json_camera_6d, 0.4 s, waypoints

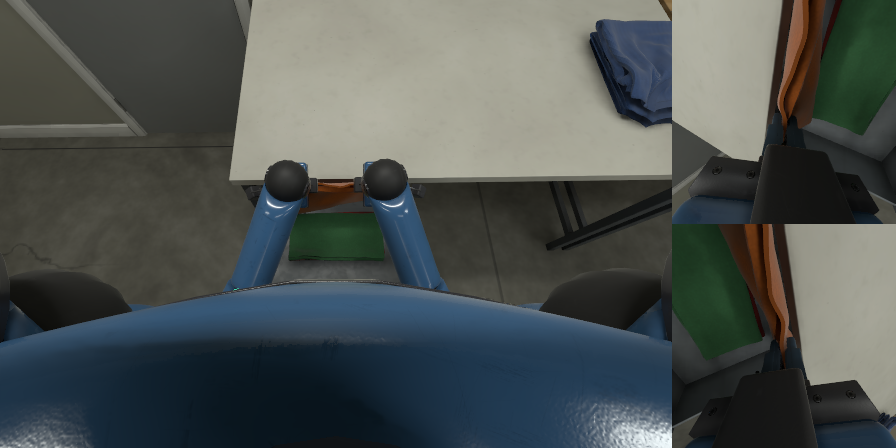R 85 -92 747, 0 -7 100, -1 -100 -7, 10. L -87 -90 747, -1 -7 100, 1 100 7, 8. Base. Head 0 69. Camera 1525, 0 -36 -93
{"right": {"position": [0.085, -0.092, 0.747], "rotation": [-1.000, 0.010, -0.004, -0.009, -0.998, -0.068], "gripper": 0.010}, "left": {"position": [-0.087, -0.090, 0.747], "rotation": [1.000, -0.012, 0.006, 0.011, 0.998, 0.067], "gripper": 0.008}, "base": [0.000, 0.000, 0.000], "head": [-0.002, 1.201]}

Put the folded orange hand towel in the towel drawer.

{"right": {"position": [0.085, 0.008, 0.803], "rotation": [-1.000, 0.016, -0.007, -0.016, -0.998, -0.063], "gripper": 0.005}, "left": {"position": [-0.088, 0.011, 0.802], "rotation": [1.000, -0.012, 0.007, 0.012, 0.998, 0.066], "gripper": 0.007}, "base": [0.000, 0.000, 0.000], "head": [-0.002, 1.201]}
